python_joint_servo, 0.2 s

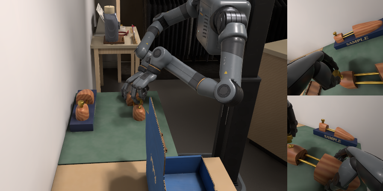R joints 49 45 -76 104 -155 43 -90, 464 42 29, -6 42 -91, 99 14 -1, 76, tips 17 1 124, 28 93 125, 6 94 125, -17 92 121. L joints 2 42 -42 130 -5 -98 86, 439 210 101, 0 0 -100, -81 -58 0, 17, tips 17 -30 123, 25 -63 124, 6 -63 124, -14 -43 56. Torso joints 713. Base. Camera 475 1337 703, -4 -89 -46, -100 4 2
right.servo_j([0.854, 0.785, -1.326, 1.818, -2.698, 0.742, -1.572])
right.gripper.move(0.076)
right.move_thumb(0.017, 0.001, 0.124)
right.move_index(0.028, 0.093, 0.125)
right.move_middle(0.006, 0.094, 0.125)
right.move_ring(-0.017, 0.092, 0.121)
left.servo_j([0.037, 0.741, -0.730, 2.275, -0.092, -1.710, 1.495])
left.gripper.move(0.017)
left.move_thumb(0.017, -0.030, 0.123)
left.move_index(0.025, -0.063, 0.124)
left.move_middle(0.006, -0.063, 0.124)
left.move_ring(-0.014, -0.043, 0.056)
torso.move(0.713)
base.move(0.000, 0.000, 0.000)

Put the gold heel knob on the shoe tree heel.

right.servo_j([0.853, 0.783, -1.326, 1.817, -2.700, 0.742, -1.571])
right.gripper.move(0.061)
right.move_thumb(0.020, 0.036, 0.121)
right.move_index(0.028, 0.073, 0.125)
right.move_middle(0.006, 0.083, 0.124)
right.move_ring(-0.019, 0.087, 0.121)
left.servo_j([0.031, 0.741, -0.734, 2.263, -0.098, -1.695, 1.499])
left.gripper.move(0.002)
left.move_thumb(0.019, -0.051, 0.116)
left.move_index(0.024, -0.054, 0.121)
left.move_middle(0.006, -0.052, 0.119)
left.move_ring(-0.013, -0.042, 0.056)
